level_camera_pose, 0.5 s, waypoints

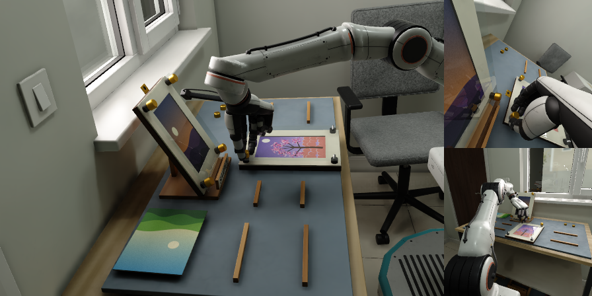R 3 564 1047, -1 100 -1, 35 1 94, 14, tips 23 49 176, 34 84 177, 9 84 178, -15 61 79, -31 60 72. Base. Camera 632, -5 47 88, 99 10 0
R501641512499600499535501594014t500500500i500500500m500500500r500500500l500500500 B500500500

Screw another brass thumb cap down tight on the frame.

R501642511499600498535502594022t500497500i500504500m500505501l501499501
